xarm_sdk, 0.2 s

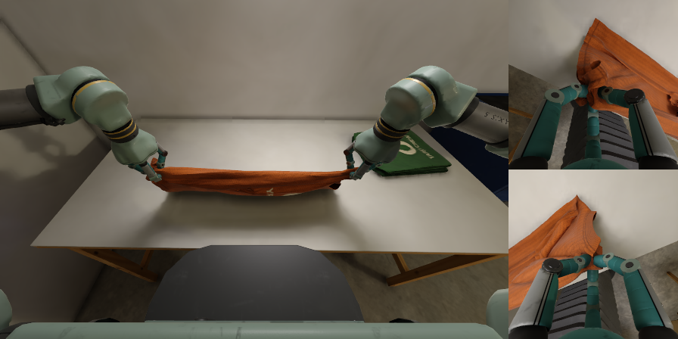R 437 -292 1008, 12 0 -99, -86 -50 -10, 5, tips 0 -12 145, 8 3 142, -10 5 143. L 430 282 1008, 11 0 -99, 87 -49 9, 7, tips 0 12 144, 10 -5 143, -10 -6 144. Base. Head 0 48. Camera 104 0 1387, 67 0 -74, 0 -100 0
right.set_servo_cartesian([437.0, -292.4, 1008.0, -174.3, -3.4, -60.0])
right.set_gripper_position(29)
right.move_thumb(0.0, -11.9, 144.7)
right.move_index(7.8, 3.1, 142.5)
right.move_middle(-9.7, 4.8, 143.4)
left.set_servo_cartesian([430.4, 282.4, 1008.4, 174.7, -2.9, 60.6])
left.set_gripper_position(40)
left.move_thumb(0.0, 11.5, 143.9)
left.move_index(9.7, -4.8, 143.1)
left.move_middle(-10.1, -6.0, 143.7)
base.move(0.0, 0.0, 0.0)
head.move(0.0, 47.9)

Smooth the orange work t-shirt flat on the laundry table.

right.set_servo_cartesian([452.7, -292.5, 1042.8, -172.2, -4.7, -60.1])
right.set_gripper_position(50)
right.move_thumb(0.0, 6.4, 133.5)
right.move_index(-13.1, -7.7, 127.2)
right.move_middle(12.6, -7.0, 127.5)
left.set_servo_cartesian([447.1, 283.4, 1042.2, 172.5, -4.1, 60.7])
left.set_gripper_position(35)
left.move_thumb(0.0, -5.1, 134.4)
left.move_index(-12.1, 6.9, 127.9)
left.move_middle(11.9, 6.9, 127.4)
